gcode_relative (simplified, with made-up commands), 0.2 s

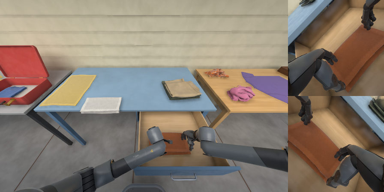R 402 -305 711, -29 -5 -95, 94 16 -30, 70, tips 17 3 124, 28 90 125, 6 90 125, -16 90 121. L 406 -84 709, -28 3 -96, -94 17 28, 70, tips 17 -4 124, 28 -90 125, 6 -90 125, -16 -90 121. Base. Head 0 43. Camera 133 -1 1417, 73 0 -68, 0 -100 0

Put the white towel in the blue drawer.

T1 G91 G1 X-0.5 Y0.1 Z13.2 A0.0 B0.0 C0.0 S70.3
T2 G91 G1 X-1.0 Y-0.7 Z13.5 A0.0 B0.0 C0.0 S70.6
